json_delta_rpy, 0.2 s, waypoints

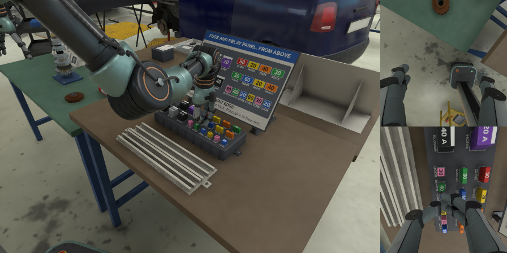R 457 -471 950, 0 0 -100, 90 -43 1, 0, tips 0 -1 143, 12 3 145, -12 3 145. L 515 359 1084, 0 0 -100, 0 -100 0, 126, tips 0 75 145, 12 -74 147, -12 -74 147. Base. Camera -226 -625 1442, 78 23 -59, 29 -96 1

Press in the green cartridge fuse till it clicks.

{"right": {"position": {"x": 7.0, "y": 15.8, "z": 2.5}, "rotation": {"roll": 0.0, "pitch": 0.1, "yaw": 0.0}, "thumb": {"thumb_x": 0.0, "thumb_y": 11.2, "thumb_z": -6.1}, "index": {"index_x": 0.0, "index_y": -9.8, "index_z": -4.8}, "middle": {"middle_x": 0.0, "middle_y": -8.3, "middle_z": -3.9}}, "left": {"position": {"x": -0.2, "y": 0.5, "z": -0.3}, "rotation": {"roll": -0.1, "pitch": -0.1, "yaw": 0.0}}, "base": {"forward": -0.1, "left": -0.1, "turn_left": 0.0}}
